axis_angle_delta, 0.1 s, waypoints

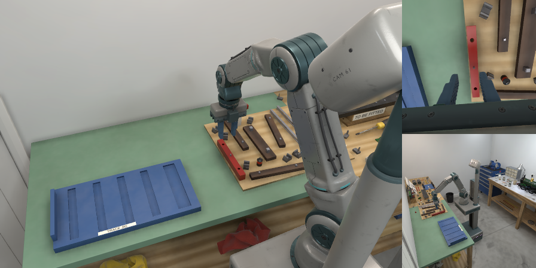R 529 45 132, -1 1 -100, -5 -100 -1, 36. Camera -251 472 846, 72 -30 -63, -40 -92 -1

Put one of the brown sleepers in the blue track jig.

position: 5.1 -5.2 -3.3; rotation: -0.15 -0.12 0.98 3.1
